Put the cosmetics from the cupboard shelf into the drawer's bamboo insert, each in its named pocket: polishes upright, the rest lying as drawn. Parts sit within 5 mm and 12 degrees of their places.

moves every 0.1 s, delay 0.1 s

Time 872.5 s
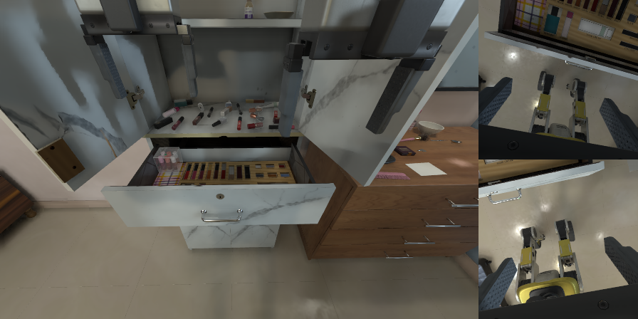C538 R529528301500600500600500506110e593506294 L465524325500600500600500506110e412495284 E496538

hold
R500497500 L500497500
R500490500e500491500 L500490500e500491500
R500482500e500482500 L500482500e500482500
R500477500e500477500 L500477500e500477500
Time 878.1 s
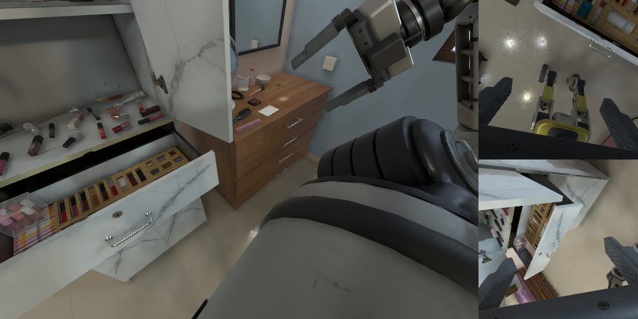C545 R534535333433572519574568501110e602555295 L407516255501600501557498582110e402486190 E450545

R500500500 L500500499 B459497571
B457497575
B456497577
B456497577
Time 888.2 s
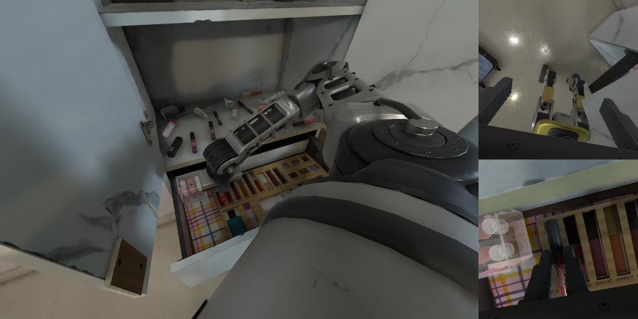C545 R482618333488594530592500538015e550539348 L407516255501600501557498582110e404486187 E450545

hold
hold
R500500500
R500501500
R500503500
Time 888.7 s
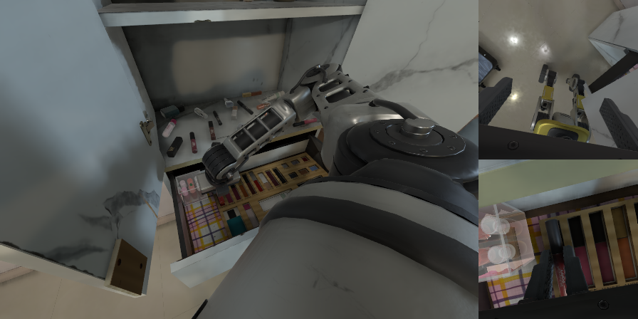C545 R481620334487594531592500539015e547541349 L407516255501600501557498582110e404486187 E450545

R500506500
R500506500
R500505500500500500514
R500503500500500500512
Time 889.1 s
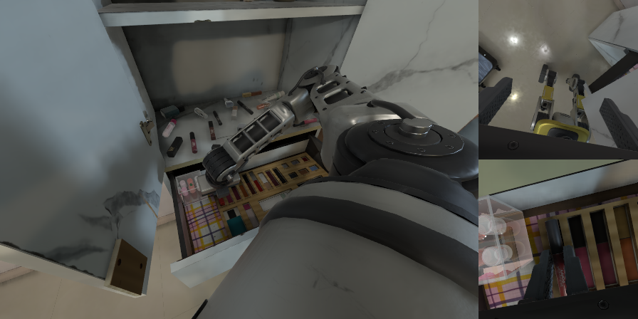C545 R481622334487594532592500539020e547542349 L407516255501600501557498582110e404486187 E450545

hold
hold
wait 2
R500494500
R501487500
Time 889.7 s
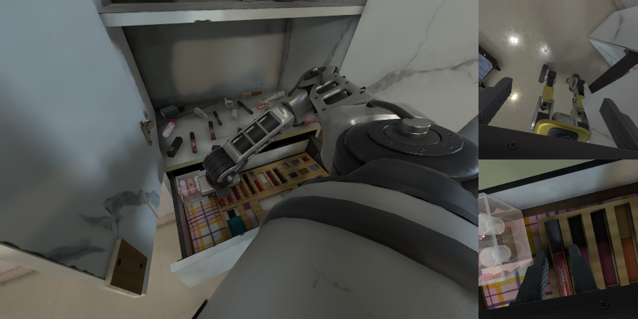C545 R481623334487594532592500539027e547542349 L407516255501600501557498582110e404486187 E450545

R504475499500500501500
R507465498499500501503
R505458498498500501500
R499454499498501501500
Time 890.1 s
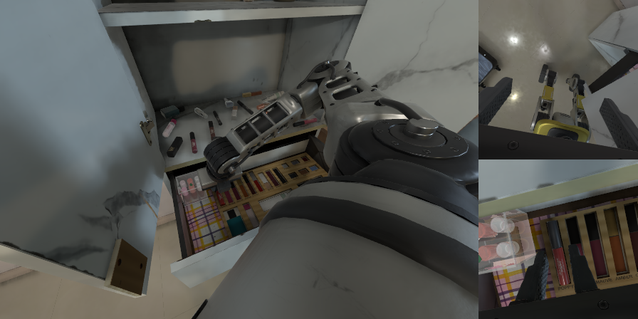C545 R483613333486594531592501539027e552538348 L407516255501600501557498582110e404486187 E450545

R490450504497503500500e500480500 Le500500499
R481449511497503499500e490478503
R475456520495504498500
R473466528494504497500
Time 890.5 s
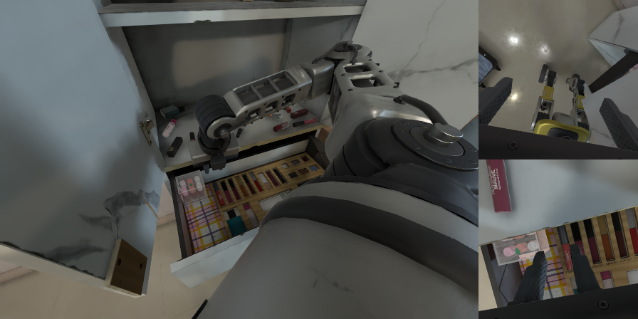C545 R479591335486595528593503536030e553530348 L407516255501600501557498582110e404486187 E450545

R472479534493504496500
R473489535494504496500
R479497528496503497500
R486500519498501498500
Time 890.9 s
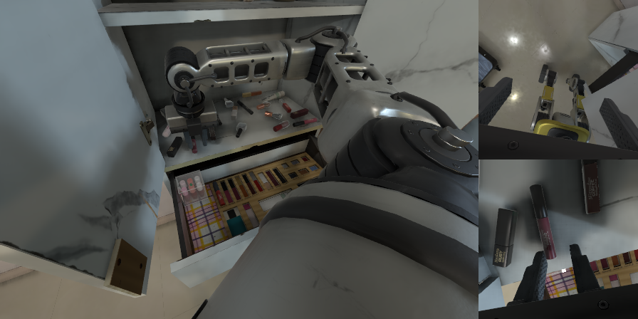C545 R468581348493598519595501530030e543526349 L407515255501600501557498582110e404486187 E450545

R494501510499501499500
R498500503
hold
hold
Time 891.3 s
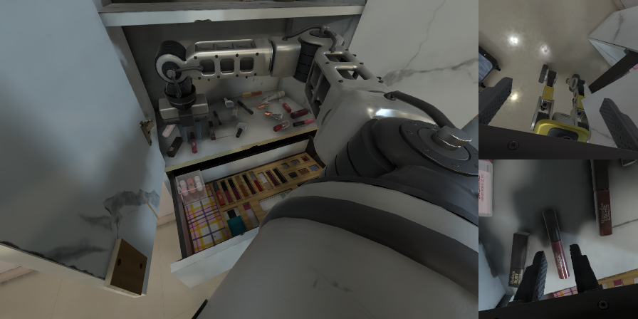C545 R464581354495599516596500529030e539526350 L407515255501600501557498582110e404486187 E450545

R500507500
R500513500
R500513500
R500509500
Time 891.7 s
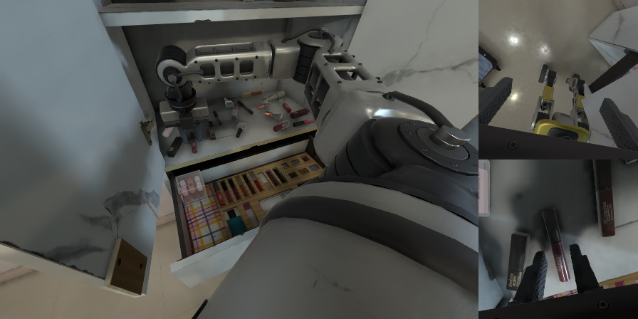C545 R464584354495599516596500529030e539527350 L407515255501600501557498582110e404486187 E450545

R500505500
hold
hold
R500500499500500500481
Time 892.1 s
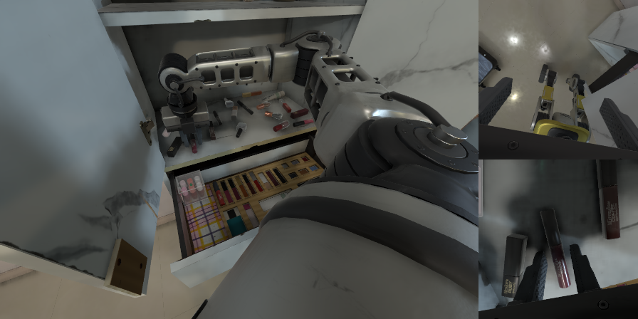C545 R464586354495598517596500529030e538528350 L407515255501600501557498582110e404486187 E450545

hold
R500500500
hold
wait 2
R500493500
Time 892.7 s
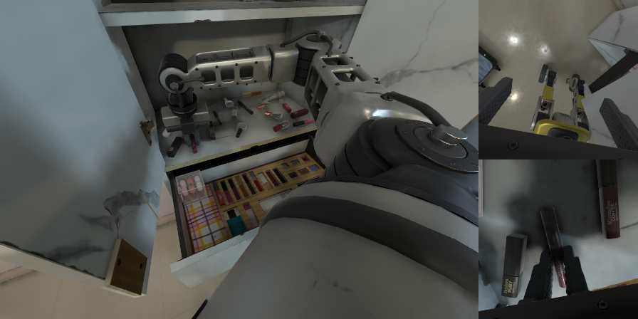C545 R464586353495598517596500529015e539528350 L407515255501600501557498582110e404486187 E450545

R501486499
R505482495
R511484490500499500500
R521490479500498500500e518493497
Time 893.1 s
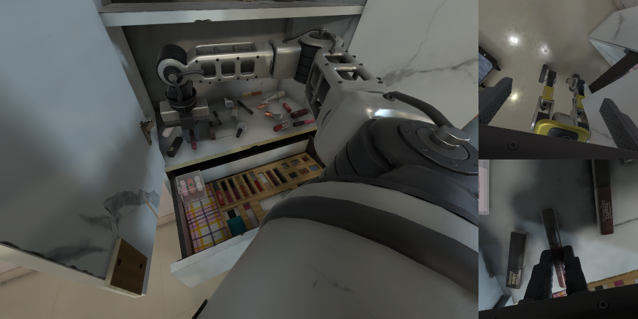C545 R465581353495598517596500529015e540526350 L407515255501600501557498582110e404486187 E450545

R530498468500497500500
R536503460500497500500
R538506459500497500500
R535512465498498499500
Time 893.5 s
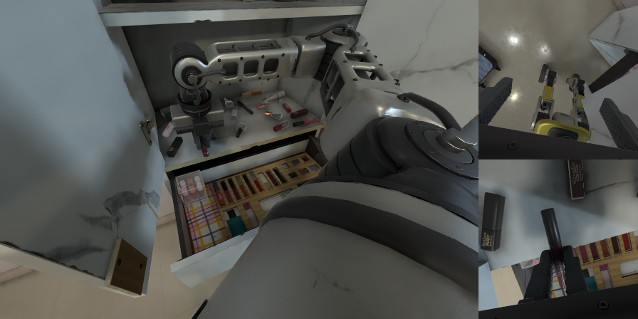C545 R476579340494598517595500532015e550525348 L407515255501600501557498582110e404486187 E450545

R531520474496498498500
R525532487
R519542499498499499500
R514550508500498500500
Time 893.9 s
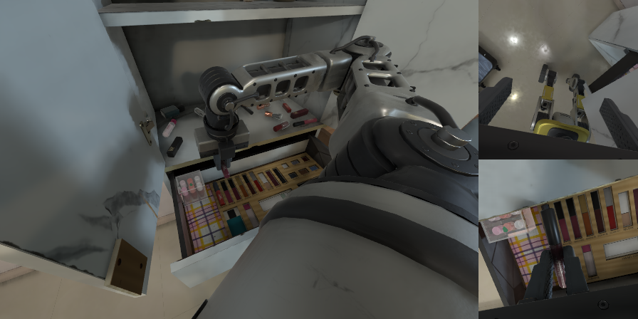C545 R489588329495599514594500535015e561530345 L407515255501600501557498582110e404486187 E450545

R510554513503498502500
R508551513
R506545512502498501500
R504533510501498500500e496504502
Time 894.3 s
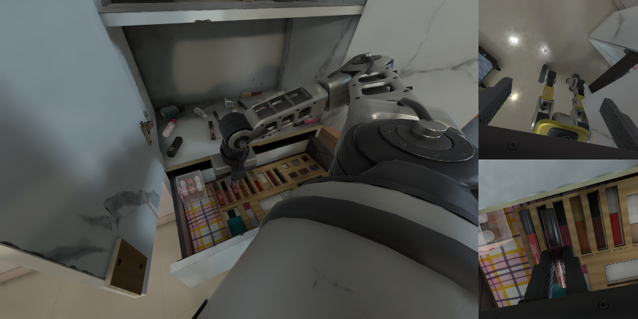C545 R495610333493599515593500537015e565536343 L407515255501600501557498582110e404486187 E450545

R503521506
R501509503
hold
R500500500
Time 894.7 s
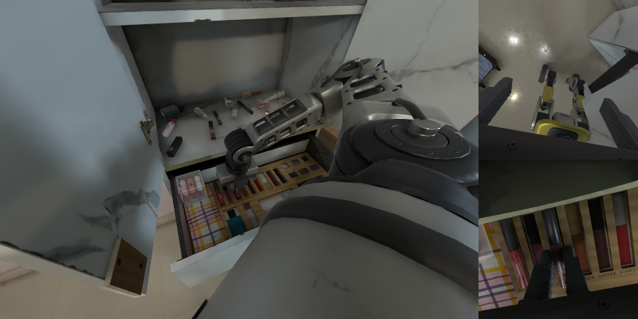C545 R496620336493598516592500539015e564537344 L407515255501600501557498582110e404486187 E450545

hold
R500501500
R500503500
R500505500
R500506500
R500505500500500500514
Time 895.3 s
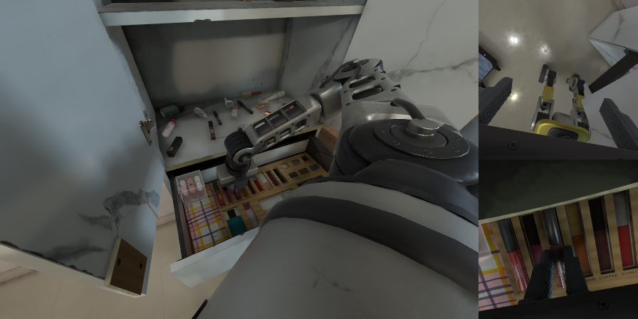C545 R496621336493598516592500539015e563537344 L407515255501600501557498582110e404486187 E450545

R500502500500500500512
hold
hold
R500500500
